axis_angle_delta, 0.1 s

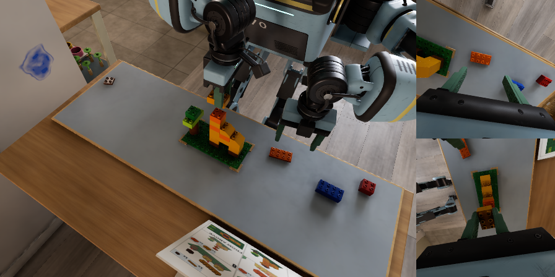R 487 42 205, -1 -1 -100, 100 8 -1, 30. L 435 239 107, 1 1 -100, -22 98 0, 80. Base. Camera 877 240 660, -49 -29 -82, -53 85 1

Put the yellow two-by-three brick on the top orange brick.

right position: 0.8 1.6 -0.6; rotation: -0.03 -0.04 -1.00 3.6; gripper: 0.0
left position: 0.0 0.0 0.0
